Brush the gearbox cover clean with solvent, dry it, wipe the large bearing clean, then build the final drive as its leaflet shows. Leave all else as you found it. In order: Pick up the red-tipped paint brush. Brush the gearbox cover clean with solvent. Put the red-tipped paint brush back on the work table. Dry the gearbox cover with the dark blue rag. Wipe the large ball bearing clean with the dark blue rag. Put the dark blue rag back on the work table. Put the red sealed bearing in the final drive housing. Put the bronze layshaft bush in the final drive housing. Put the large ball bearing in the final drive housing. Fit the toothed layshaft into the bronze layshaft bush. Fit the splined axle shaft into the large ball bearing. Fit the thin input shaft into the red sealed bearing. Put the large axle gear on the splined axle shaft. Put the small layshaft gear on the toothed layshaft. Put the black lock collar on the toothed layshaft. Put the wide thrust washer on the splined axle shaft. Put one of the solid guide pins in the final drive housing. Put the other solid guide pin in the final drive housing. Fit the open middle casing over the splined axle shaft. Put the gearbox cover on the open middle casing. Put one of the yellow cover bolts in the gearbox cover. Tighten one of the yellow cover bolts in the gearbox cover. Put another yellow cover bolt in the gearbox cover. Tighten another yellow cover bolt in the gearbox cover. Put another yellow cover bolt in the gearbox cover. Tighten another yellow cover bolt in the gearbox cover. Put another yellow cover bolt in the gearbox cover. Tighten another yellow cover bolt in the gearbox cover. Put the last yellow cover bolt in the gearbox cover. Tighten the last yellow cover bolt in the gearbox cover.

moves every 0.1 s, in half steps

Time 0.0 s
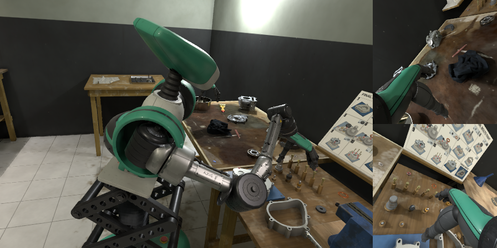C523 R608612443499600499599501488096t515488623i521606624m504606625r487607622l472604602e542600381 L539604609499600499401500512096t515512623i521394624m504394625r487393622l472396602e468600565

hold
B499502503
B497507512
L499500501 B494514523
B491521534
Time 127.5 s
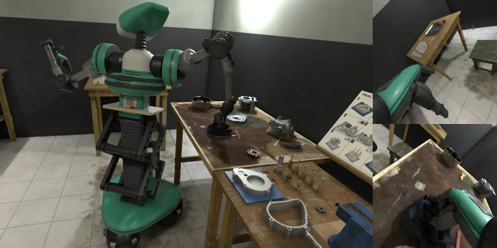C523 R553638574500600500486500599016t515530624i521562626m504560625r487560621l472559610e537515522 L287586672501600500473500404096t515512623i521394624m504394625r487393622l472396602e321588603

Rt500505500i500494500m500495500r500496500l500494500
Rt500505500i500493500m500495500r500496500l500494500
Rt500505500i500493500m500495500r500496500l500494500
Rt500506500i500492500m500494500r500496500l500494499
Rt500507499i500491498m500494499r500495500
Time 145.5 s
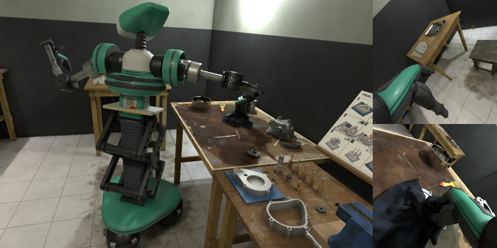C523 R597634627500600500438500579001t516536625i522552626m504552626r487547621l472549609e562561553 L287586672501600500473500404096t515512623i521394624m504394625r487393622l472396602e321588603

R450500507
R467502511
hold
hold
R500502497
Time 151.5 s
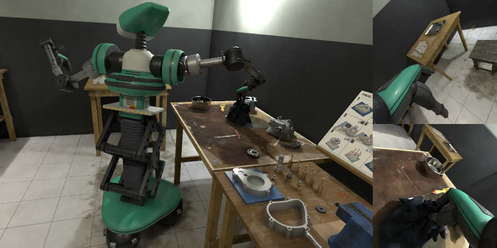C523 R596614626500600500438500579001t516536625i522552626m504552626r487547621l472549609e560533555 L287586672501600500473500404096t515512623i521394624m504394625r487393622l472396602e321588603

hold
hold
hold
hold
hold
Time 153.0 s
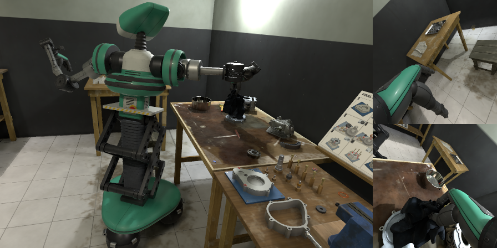C523 R587601636500600500425500566001t517536625i522552626m504552626r487547621l472549609e562549554 L287586672501600500473500404096t515512623i521394624m504394625r487393622l472396602e321589603

R513458491500504500500e500542497
R524448478500510500500e497546497
R530456470500514500500e494558500
R528464469500516500500e493550498
R526476469500516500500e493542498
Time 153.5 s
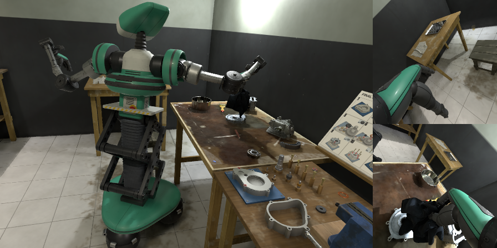C523 R593590630500600500433500574001t516536625i522552626m504552626r487547621l472549609e561562553 L287586672501600500473500404096t515512623i521394624m504394625r487393622l472396602e321588603

R521486470500514500500e493536498
R515490478500512500500e494526500
R508492488e497510500
R502496496499502499500
hold
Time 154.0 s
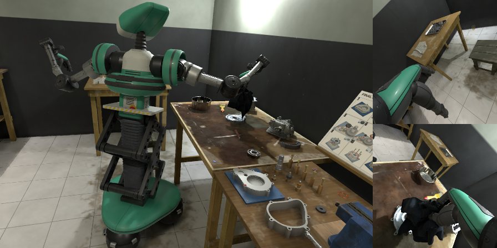C523 R596589626500600500438500579001t516536625i522552626m504552626r487547621l472549609e560568553 L287586672501600500473500404096t515512623i521394624m504394625r487393622l472396602e321588603

hold
hold
hold
hold
hold
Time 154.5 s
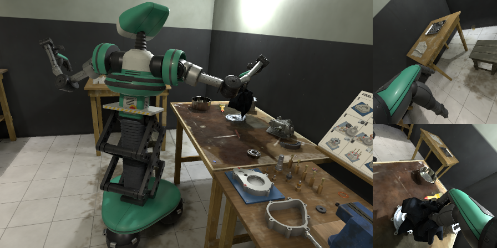C523 R596589626500600500438500579001t516536625i522552626m504552626r487547621l472549609e560568553 L287586672501600500473500404096t515512623i521394624m504394625r487393622l472396602e321588603

hold
hold
hold
R500498470500508500500
R500498435500516500500e479550471
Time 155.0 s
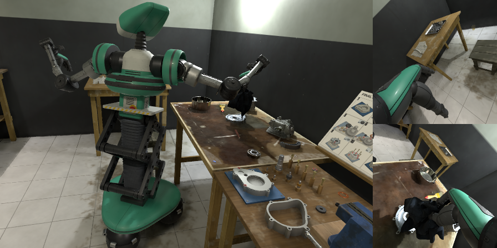C523 R596589622500600500441500581001t516536625i522552626m504552626r487547621l472549609e560570552 L287586672501600500473500404096t515512623i521394624m504394625r487393622l472396602e321588603

R501500400500524500500e467552443
R500498378499530501500e458540422
R500496363499534501500e452526408
R500496357499536501500e445514404
R500496357497536500500e440498401
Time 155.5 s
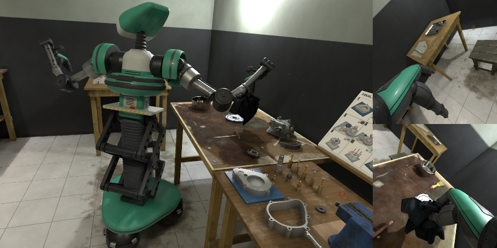C523 R596588589500600501467499594001t516536625i522552626m504552626r487547621l472549609e548580532 L287586672501600500473500404096t515512623i521394624m504394625r487393622l472396602e321588603

R498496358497536500500e434482401
R498496358499536501500e429474407
R500496357499536501500e431484427
R500498357499536501500
R500498360499538501500
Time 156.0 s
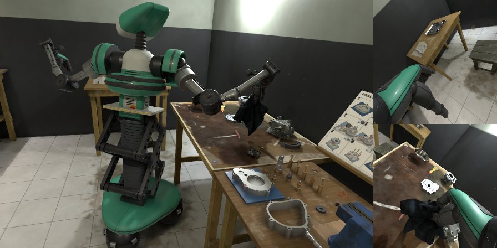C523 R596587552500600501499499600001t515536625i522552626m504552626r487547621l472549609e530578511 L287586672501600500473500404096t515512623i521394624m504394625r487393622l472396602e321588603

R500498360499538501500
R500502360497538500500
R500510363497538500500
R501524370499536501500
R501556397500526500500e469514493
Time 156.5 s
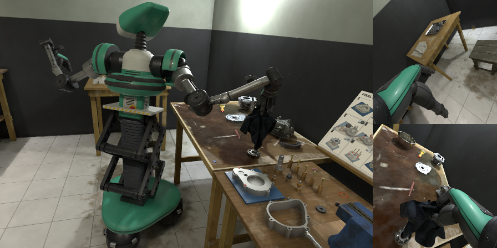C523 R595590516500600500532500595001t514536625i522551626m504553626r487547621l472549609e518577504 L287586672501600500473500404096t515512623i521394624m504394625r487393622l472396602e321588603

R501588426499516499500e473532503
R502608455497508500500
R501614475499504501500
R502612485
R501606486
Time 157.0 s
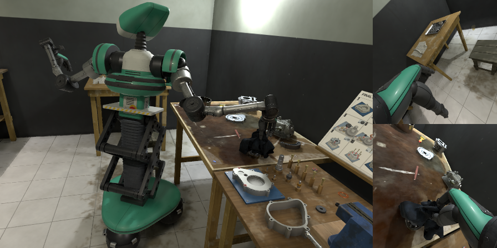C523 R595619507499600500537500593001t514536625i522551626m504553626r487547621l472549609e513585506 L287586672501600500473500404096t515512623i521394624m504394625r487393622l472396602e321588603

R501586489
R499562493e498522513
R499534496
hold
hold
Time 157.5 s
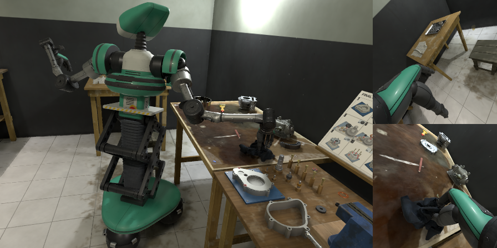C523 R595630505500600500537500593001t514536625i522551626m504553626r487547621l472549609e512589508 L287586672501600500473500404096t515512623i521394624m504394625r487393622l472396602e321588603

hold
hold
R500502500
R500508500
R500510500
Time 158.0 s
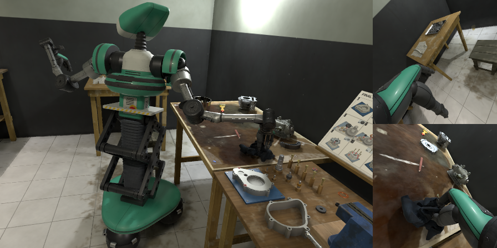C523 R595631505500600500537500593001t514536625i522551626m504553626r487547621l472549609e512589508 L287586672501600500473500404096t515512623i521394624m504394625r487393622l472396602e321588603

R500510500
R500510500
R500512500
R500512500
R500498500
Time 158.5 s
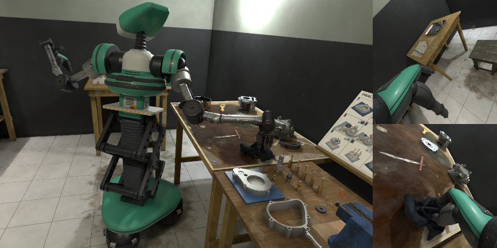C523 R595633505500600500537500593001t514536625i522551626m504552626r487547621l472549609e512590508 L287586672501600500473500404096t515512623i521394624m504394625r487393622l472396602e321588603

hold
hold
hold
hold
hold
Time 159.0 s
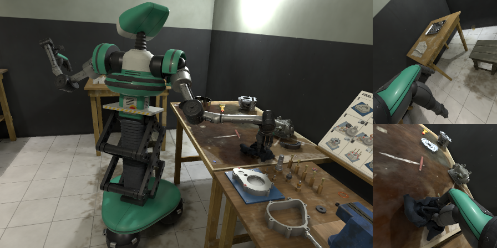C523 R595632505500600500537500593001t514536625i522551626m504553626r487547621l472549609e512590508 L287586672501600500473500404096t515512623i521394624m504394625r487393622l472396602e321588603

hold
hold
hold
R498500504
R493502520501500499500
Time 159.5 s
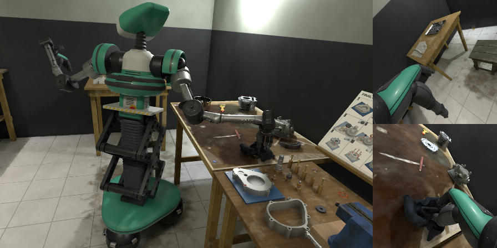C523 R595632506500600500537500593001t514536625i522551626m504553626r487547621l472549609e512590508 L287586672501600500473500404096t515512623i521394624m504394625r487393622l472396602e321588603

R487502533
R478500536
R469500528
R460502515
R457502501
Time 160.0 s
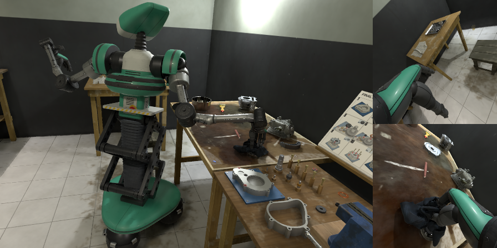C523 R587632513501600500537500593001t514536625i522551626m504553626r487547621l472549609e503594509 L287586672501600500473500404096t515512623i521394624m504394625r487393622l472396602e321588603

R460502485
R466502471
R479502462
R494502457
R508502458
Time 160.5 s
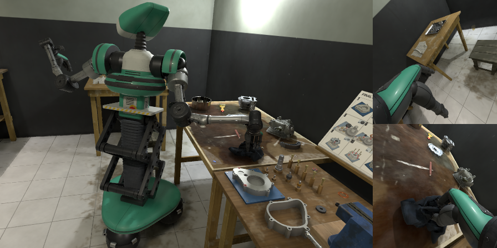C523 R581632504500600501537499593001t514536625i522551626m504553626r487547621l472549609e498593507 L287586672501600500473500404096t515512623i521394624m504394625r487393622l472396602e321588603

R522502461
R534502472
R540500485
R544500501
R543502515
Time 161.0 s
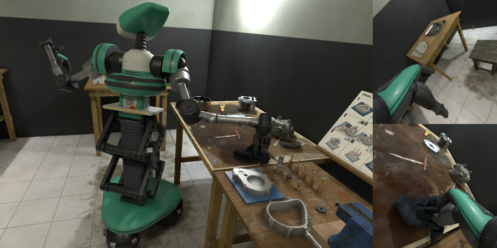C523 R591632500500600501537499593001t514536625i522551626m504553626r487547621l472549609e508588506 L287586672501600500473500404096t515512623i521394624m504394625r487393622l472396602e321588603

R534502529
R521500538
R506500543
R492502542
R477502537
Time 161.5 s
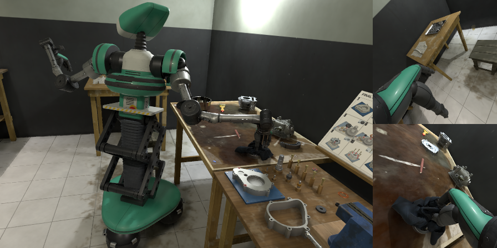C523 R593633510500600500537500593001t514536625i522551626m504553626r487547621l472549609e509590507 L287586672501600500473500404096t515512623i521394624m504394625r487393622l472396602e321588603

R466500528
R458502514
R456502499
R458502484
R466502471
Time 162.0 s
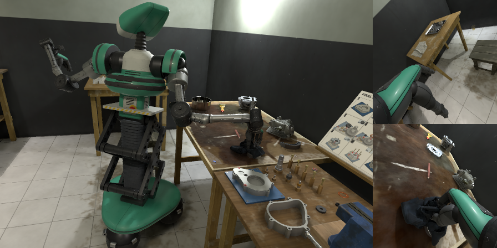C523 R583633511501600500537500593001t514536625i522551626m504553626r487547621l472549609e498593507 L287586672501600500473500404096t515512623i521394624m504394625r487393622l472396602e321588603

R481502461
R494502454
R509502457
R522502461
R535502473
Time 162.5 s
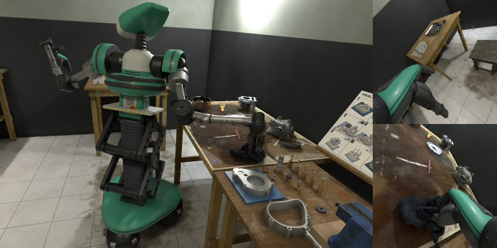C523 R584633500500600501537499593001t514536625i522551626m504553626r487547621l472549609e500589505 L287586672501600500473500404096t515512623i521394624m504394625r487393622l472396602e321588603

R543500485
R545500502
R542502516
R533500530
R521500538
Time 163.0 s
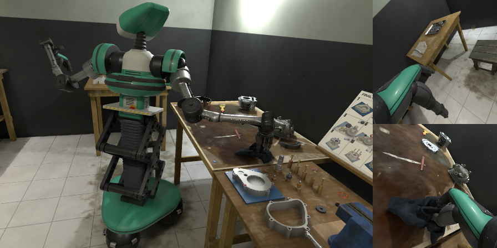C523 R594632504500600500537500593001t514536625i522551626m504553626r487547621l472549609e510587506 L287586672501600500473500404096t515512623i521394624m504394625r487393622l472396602e321588603

R505502541
R491500541
R476500536
R465502527
R457502512
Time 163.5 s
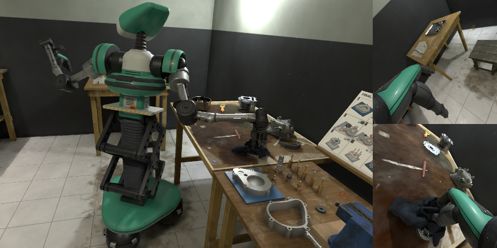C523 R589633512501600500537500593001t514536625i522551626m504553626r487547621l472549609e504590506 L287586672501600500473500404096t515512623i521394624m504394625r487393622l472396602e321588603

R456502496
R461502481
R469502469
R482502459
R494502454
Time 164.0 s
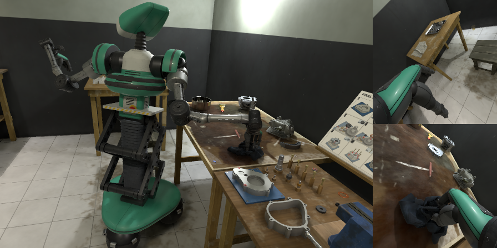C523 R581633506501600500537499593001t514536625i522551626m504553626r487547621l472549609e496590505 L287586672501600500473500404096t515512623i521394624m504394625r487393622l472396602e321588603

R511502455
R525502462
R537500475
R543500488
R545502502
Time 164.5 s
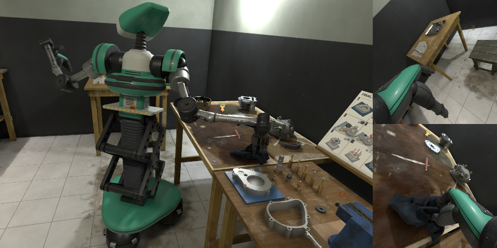C523 R589632499500600501537499593001t514536625i522551626m504553626r487547621l472549609e505586504 L287586672501600500473500404096t515512623i521394624m504394625r487393622l472396602e321588603

R542502516
R531500528
R523500531
R510500520
hold
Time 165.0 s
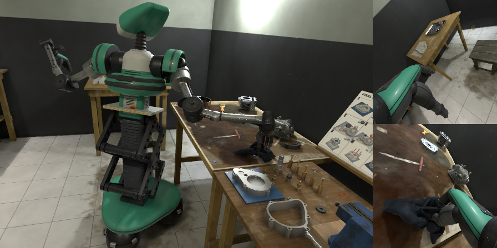C523 R595632505500600500537500593001t514536625i522551626m504553626r487547621l472549609e511586505 L287586672501600500473500404096t515512623i521394624m504394625r487393622l472396602e321588603

hold
hold
hold
hold
hold
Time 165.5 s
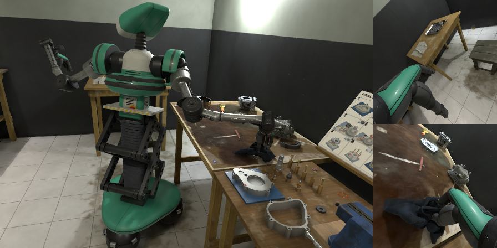C523 R595632505500600500537500593001t514536625i522551626m504553626r487547621l472549609e510586505 L287586672501600500473500404096t515512623i521394624m504394625r487393622l472396602e321588603

R497472503
R495440507
R494408511
R491392514e494470484
R489386515e496472487
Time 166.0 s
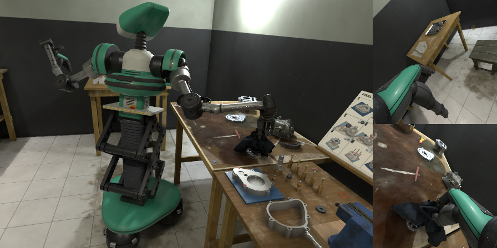C523 R593612508501600500537500593001t514536625i522551626m504553626r487547621l472549609e509581502 L287586672501600500473500404096t515512623i521394624m504394625r487393622l472396602e321588603

R486388521500498500500e499470487
R477396540500492500500e495474488
R463410563500486500500
R448442588501480501500
R437472609501474501500
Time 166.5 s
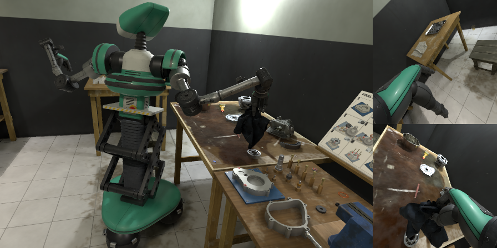C523 R584590523501600500526500596001t514536625i522551626m504553626r487547621l472549609e506576499 L287586672501600500473500404096t515512623i521394624m504394625r487393622l472396602e321588603

R432492618501470501500
R429500621501468501500e485526508
R429502621501468501500e494530511
R430504623501468501500
R433514620501470501500
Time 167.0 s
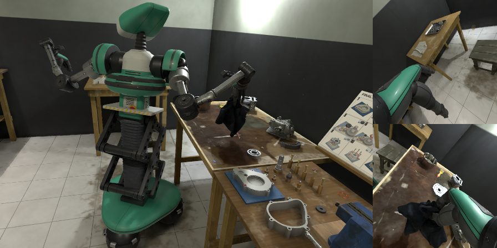C523 R566590555501600499499501600000t515537625i522551626m504553626r487547621l472549609e503581501 L287586672501600500473500404096t515512623i521394624m504394625r487393622l472396602e321589603

R437528612501474501500
R451560585503480500500
R467590559503488500500
R483608535504494502500
R492614518
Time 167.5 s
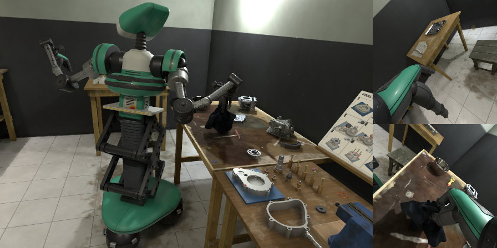C523 R556611572500600500486500599000t515537625i522551626m504553626r487547621l472549609e499588504 L287586672501600500473500404096t515512623i521394624m504394625r487393622l472396602e321589603

R497614511
R498604510
R497582508
R497558506
R500530503
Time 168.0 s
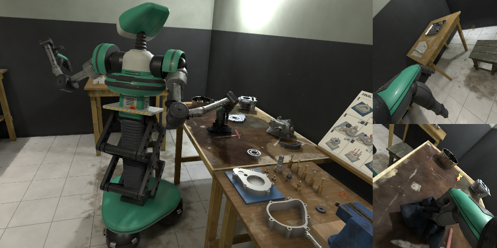C523 R555633574500600500486500599000t515537625i522551626m504553626r487547621l472549609e492593507 L287586672501600500473500404096t515512623i521394624m504394625r487393622l472396602e321589603

R500510500
hold
hold
hold
hold
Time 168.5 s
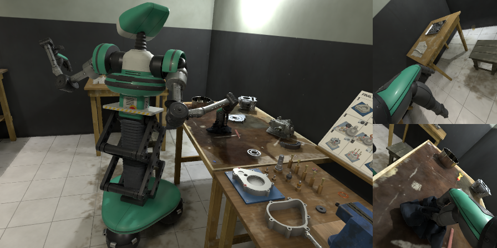C523 R555633574500600500486500599000t515537625i522551626m504553626r487547621l472549609e492593507 L287586672501600500473500404096t515512623i521394624m504394625r487393622l472396602e321589603

hold
hold
hold
Rt505537481i497479490m500490494r500503501l499503501
Rt502515493i499500499m500504498r499515502l497514502
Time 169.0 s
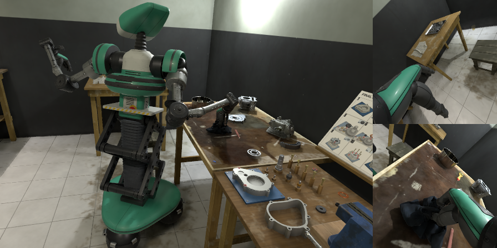C523 R555633574500600500486500599001t515537625i522552626m503553626r487549622l471551609e492593507 L287586672501600500473500404096t515512623i521394624m504394625r487393622l472396602e321589603

Rt500488499i500520500m500520499r499525501l499526502
Rt500476500i499524500m501524500r499527501l501527500
Rt500471501i499522499m501520500r501515499
Rt500484500i499513499m500510500r501509498l502508498
Rt500496500i500505499l501504499
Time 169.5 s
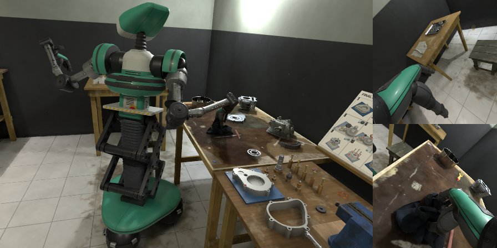C523 R555633574500600500486500599051t515513624i521579625m504579625r487578622l472580610e492593507 L287586672501600500473500404096t515512623i521394624m504394625r487393622l472396602e321589603

hold
Rr500501500
Rt500501500
hold
hold
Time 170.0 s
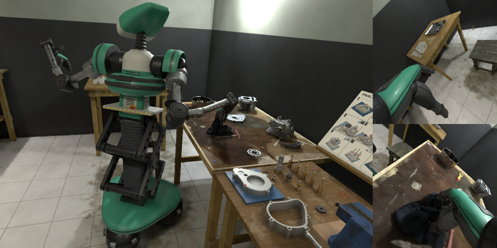C523 R555633574500600500486500599050t515514625i521580625m504579625r487580621l472582609e492593507 L287586672501600500473500404096t515512623i521394624m504394625r487393622l472396602e321589603

hold
hold
R500478500
R500456500
R500436500
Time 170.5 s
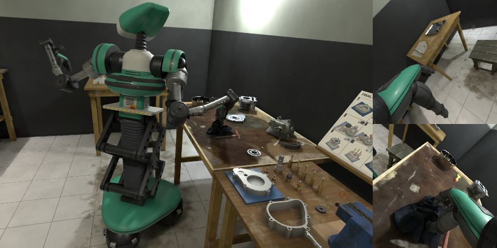C523 R555627574500600501486500599050t515514625i521580625m504580625r487580621l472582609e493592506 L287586672501600500473500404096t515512623i521394624m504394625r487393622l472396602e321589603

R499428499
R499424499e523488495
R500430500e524490497
R500444500e521490497
R500460500e517492498
